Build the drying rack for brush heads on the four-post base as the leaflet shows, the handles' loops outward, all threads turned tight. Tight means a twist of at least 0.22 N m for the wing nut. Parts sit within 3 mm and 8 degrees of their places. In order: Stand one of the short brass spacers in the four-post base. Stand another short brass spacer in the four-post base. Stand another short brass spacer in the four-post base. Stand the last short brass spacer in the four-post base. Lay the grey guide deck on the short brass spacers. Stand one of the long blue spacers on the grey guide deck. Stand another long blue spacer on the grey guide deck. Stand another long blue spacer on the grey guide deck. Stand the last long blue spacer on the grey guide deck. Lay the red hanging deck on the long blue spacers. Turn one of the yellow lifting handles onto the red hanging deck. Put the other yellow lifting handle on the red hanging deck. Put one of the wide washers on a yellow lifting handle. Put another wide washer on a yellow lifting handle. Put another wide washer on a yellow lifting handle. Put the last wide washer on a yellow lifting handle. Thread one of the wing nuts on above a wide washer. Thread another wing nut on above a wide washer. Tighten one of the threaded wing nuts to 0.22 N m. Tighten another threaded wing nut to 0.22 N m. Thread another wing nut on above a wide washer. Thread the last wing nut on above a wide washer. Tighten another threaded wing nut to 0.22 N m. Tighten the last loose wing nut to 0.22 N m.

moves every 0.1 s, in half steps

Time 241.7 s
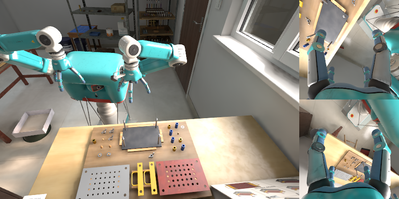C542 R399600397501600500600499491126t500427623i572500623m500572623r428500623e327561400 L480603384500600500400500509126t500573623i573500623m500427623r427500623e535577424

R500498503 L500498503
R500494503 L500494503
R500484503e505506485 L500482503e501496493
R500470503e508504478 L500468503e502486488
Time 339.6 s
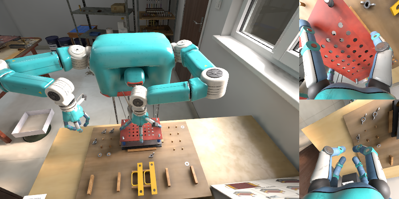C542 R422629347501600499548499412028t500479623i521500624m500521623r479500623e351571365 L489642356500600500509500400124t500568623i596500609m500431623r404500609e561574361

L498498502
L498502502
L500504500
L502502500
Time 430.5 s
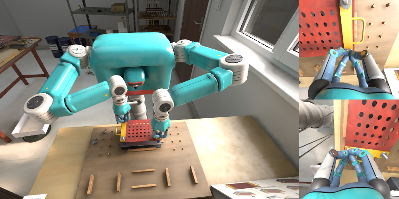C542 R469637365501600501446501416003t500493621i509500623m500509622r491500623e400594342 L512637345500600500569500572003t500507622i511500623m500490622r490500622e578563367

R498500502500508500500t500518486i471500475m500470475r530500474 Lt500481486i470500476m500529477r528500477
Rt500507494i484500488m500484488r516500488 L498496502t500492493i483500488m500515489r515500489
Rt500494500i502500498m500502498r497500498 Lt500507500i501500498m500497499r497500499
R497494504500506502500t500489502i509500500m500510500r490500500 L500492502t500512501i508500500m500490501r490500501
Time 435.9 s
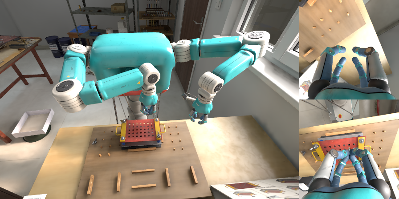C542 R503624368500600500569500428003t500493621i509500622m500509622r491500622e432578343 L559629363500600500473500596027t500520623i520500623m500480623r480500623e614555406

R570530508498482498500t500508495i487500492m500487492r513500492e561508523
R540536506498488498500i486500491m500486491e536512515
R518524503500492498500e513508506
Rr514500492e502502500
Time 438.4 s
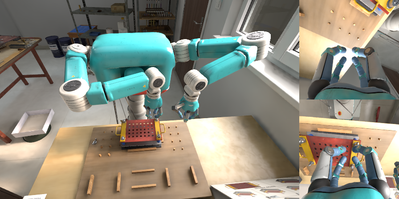C542 R503628367501600500584500445025t500481623i519500623m500519623r481500623e436579345 L543628365500600500401500512024t500519623i519500623m500481623r481500623e607552395

R403490474500460500500 L454494508500402502500e474490470
R401502474500460500500i499500500m500499500 L454494508500402500500e469490465
R399510473500458500500 L454496508500402500500e465490465
R399514473500458500500 L454496508500402500500e464490467
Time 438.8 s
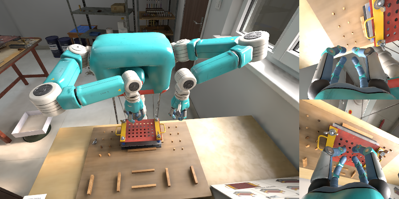C542 R481629361501600500597499474024t500481623i519500623m500519623r481500623e414580340 L533628366500600500418500443024t500519623i519500623m500481623r481500623e600550388

R403516474502460502500 L454494508500402500500e464490469
R405518474502460502500 L454494508500402502500e462488470
R405522474500458500500 L454496508500402502500e460486472
R403526474500458500500 L454496508500400500500e456486471
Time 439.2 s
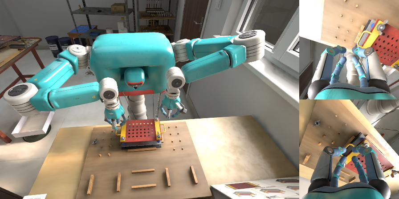C542 R460634354501600500600499505024t500481623i519500623m500518623r481500623e391582342 L523627368500600500477500403024t500519623i519500623m500481623r481500623e591547381

R405528474500458500500 L454496508502402500500e455488473
R405528474500458500500 L455498506500402500500e455488473
R407532475500458500500 L454498508500402500500e453488475
R412536477500460500500 L456500508500406500500e454486479
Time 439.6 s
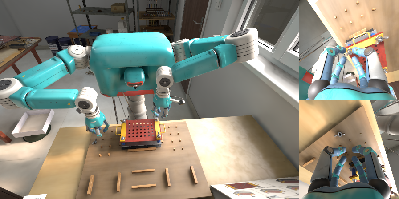C542 R439642348501600500594499535024t500481623i519500623m500518623r481500623e368583351 L513627369500600500548500412024t500519623i519500623m500481623r481500623e581544375

R434538482500468502500 L467506505500422500500e462494482
R459536488500478502500 L477510505500444502500e471500488
R482522495500488500500 L490506503500470502500
R494506501
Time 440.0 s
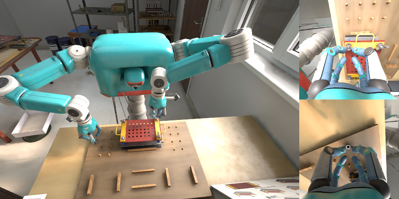C542 R431648346501600500588499548024t500481623i519500623m500518623r481500623e360585357 L509629369500600500575500434024t500519623i519500623m500481623r481500623e575543373

L500498502
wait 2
L500498502
R502496500
hold
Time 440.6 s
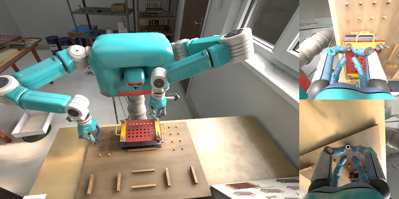C542 R432648346501600500588499548024t500481623i519500623m500518623r481500623e360585357 L509629369499600500575500434024t500519623i519500623m500481623r481500623e575544373

hold
hold
R500518498 L500512502
R501538496498500500500 L500526502500502498500
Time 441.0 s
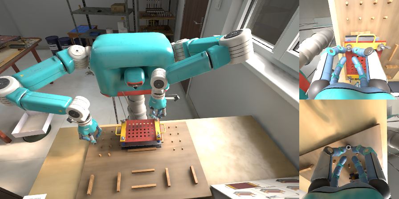C542 R432651346501600500588499548024t500481623i519500623m500518623r481500623e360586357 L509632370500600500575500434024t500519623i519500623m500481623r481500623e575544372

R500544498 L500532502
R498536500 L500526502
R500518502 L502514502
R500504502
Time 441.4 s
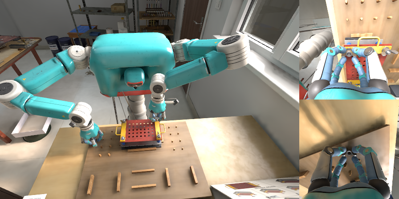C542 R432658345501600499588499548024t500481623i519500623m500518623r481500623e361590357 L510637370500600500574500433024t500519623i519500623m500481623r481500623e573548370

hold
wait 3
Rt500504500i495500500m500495500r505500500
hold
Rt500504500i495500500m500494500r505500500
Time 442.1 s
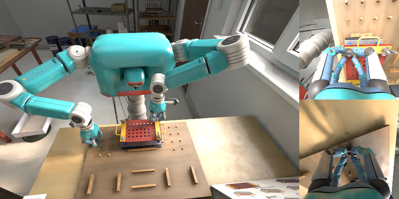C542 R432658345501600499588499548018t500484623i515500623m500515624r485500623e361590357 L510636370500600500574500433024t500519623i519500623m500481623r481500623e573548370

Rt500504501i494500500m500494500r506500500
Rt500504501i494500500m500494500r505500500
Rt500505500i494500500m500494500r506500500
Rt500502499i497500499m500497499r503500499
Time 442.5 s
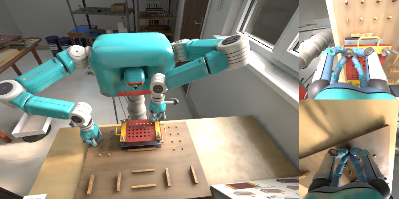C542 R432657345501600499588499548010t500488624i512500625m500511625r488500624e360590357 L510636370500600500574500433024t500519623i519500623m500481623r481500623e573548370

Rt500506497i491500495m500491495r509500495
R502488500500492500500t500506496i490500494m500490494r510500494
R506466501500478500500r508500495
R520450499500456500500t500505497i491500495m500491495r509500495
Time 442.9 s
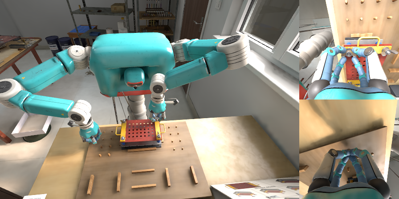C542 R433653345501600499582500558003t500492621i509500623m500508623r491500623e361589357 L510636370500600500574500433024t500519623i519500623m500481623r481500623e573548370

R539446497500428500500t500505498i490500494m500490494r510500494
R551448493500408500500i489500494m500489494r511500494
R558452492500404500500
R561454495500402500500
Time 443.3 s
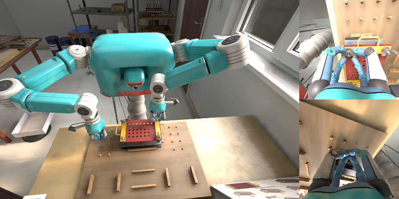C542 R444643344501600500528500596003t500492622i509500623m500508623r491500623e370583350 L510636370500600500574500433024t500519623i519500623m500481623r481500623e573548370

R563458495500402500500t500505497
R564460493500404500500i488500493m500488493r512500493
R566460493500402500500e562476475
R566462493500402498500t500506497i487500493m500487493r513500493
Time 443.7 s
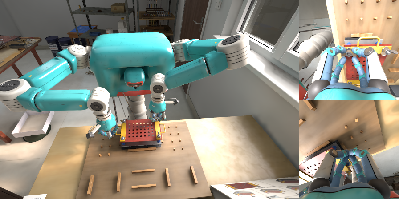C542 R458634342501600500456500590003t500492622i509500623m500508623r491500623e383579344 L510636370500600500574500433024t500519623i519500623m500481623r481500623e573548370

R568464493500402498500i488500493m500488493r512500493
R559474494498414500500t500507496i486500492m500486492r514500492
R547484495498432500500t500506497i488500493m500488493r512500493
R529494496500456498500t500505497i489500494r511500494
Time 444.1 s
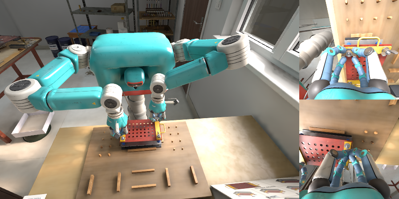C542 R470630340501600500414501552003t500492622i509500623m500508623r491500623e396577341 L510636370500600500574500433024t500519623i519500623m500481623r481500623e573548370

R512496500500480498500
hold
hold
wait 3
R498498502
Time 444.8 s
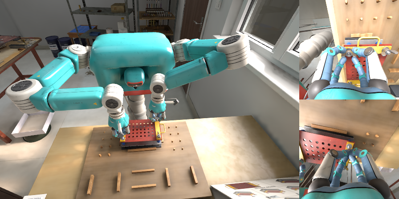C542 R471630340502600500412501547003t500492622i509500623m500508623r491500623e397577341 L510636370500600500574500433024t500519623i519500623m500481623r481500623e573548370

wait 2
R500498502
hold
R500500502500498502500
R500506502500480502500
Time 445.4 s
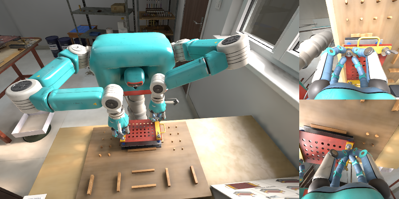C542 R471630340501600500412501547003t500492622i509500623m500508623r491500623e397577341 L510636370500600500574500433024t500519623i519500623m500481623r481500623e573548370

R502512502500464500500
R501514504500470498500
R499512504498484500500
R500512502
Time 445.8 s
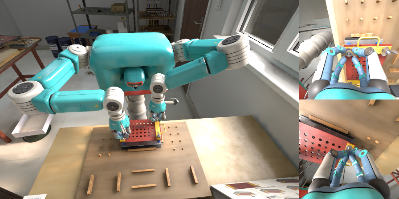C542 R471634341501600500404501529003t500492622i509500623m500508623r491500623e397579341 L510636370500600500574500433024t500519623i519500623m500481623r481500623e573548370

R500514502500498500500
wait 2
Rt500505498i487500493m500487493r513500493 L500498502
Rt500506496i485500491m500485491r514500491
Rt500507496i484500490m500484490r516500490 Lt500495500i496500500m500504500r504500500
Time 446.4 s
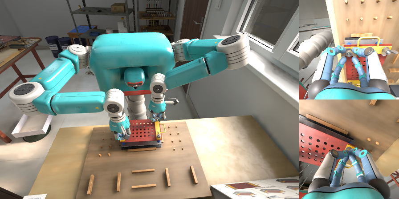C542 R471636341501600500404501528002t500493621i509500623m500508623r491500623e397580341 L509637370500600500574500433024t500519623i519500623m500481623r481500623e573548370

Li495500500r505500500
Lt500495500i495500500m500505500r505500500
Lt500494500i495500500m500505500r505500500
Li494500500m500505500r505500500
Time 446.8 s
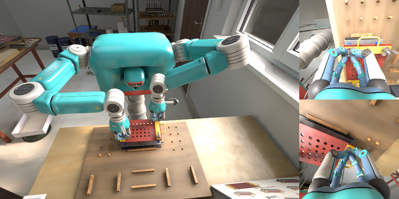C542 R471636341501600500404501528002t500493621i509500623m500508623r491500623e397580341 L510637370500600500574500433013t500513624i514500624m500486623r487500623e573548370

Lt500500499i499500500m500505500r505500500
Li500500499m500501500
Lt500493496i491500495m500507496r506500496
Lt500488495i485500492m500512493r512500493
hold
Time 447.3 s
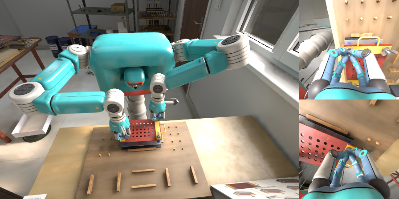C542 R471636341501600500404501528002t500493621i509500623m500508623r491500623e397580341 L509636370500600500574500433010t500512623i513500623m500488623r489500623e573548370

hold
R502500502 Lt500494498i492500497m500506497r505500497
R502502502500508500500 Lt500496498i491500496m500507496r507500496
R502502502500544500500 Lt500495498i490500495m500508496r508500496
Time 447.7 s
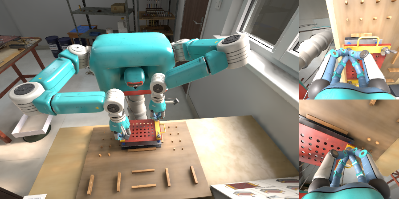C542 R471636341501600500405501530002t500493621i509500623m500508623r491500623e398580341 L510636370500600500574500433003t500507622i510500622m500491622r491500622e573547370

R502502502500584500500e500500500 Lt500494497i489500494m500509495r509500495
R500502502500604500500 Lt500493496i487500493m500511494r510500494
R500502502500608500500 L500502502500508500500i486500492m500512493r512500493
R500502502500608500500 L500502502500546500500t500492495i485500491m500513492r513500492
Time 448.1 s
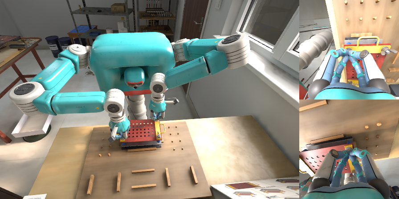C542 R471636341501600500446500584001t500493621i509500623m500508623r491500623e398580341 L510636370500600500573500432003t500507622i510500622m500491622r492500622e573547370

R500502500500608500500 L500502502502586500500
R500502500500610500500 L500502502502606500500e502508498
R500502500500610500500 L500502502500614500500
R500502500500610502500 L500502502500614500500
